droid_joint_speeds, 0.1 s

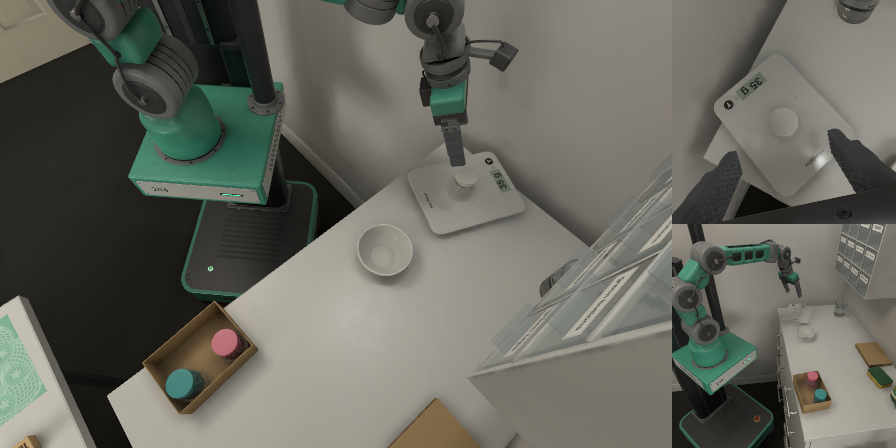R joints -83 -9 48 65 0 54 0, 128 566 184, 5 38 -92, 99 -12 0, 86. Torso joints 473. Camera 583 382 704, -45 -4 -89, -9 100 0

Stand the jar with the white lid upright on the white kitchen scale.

done
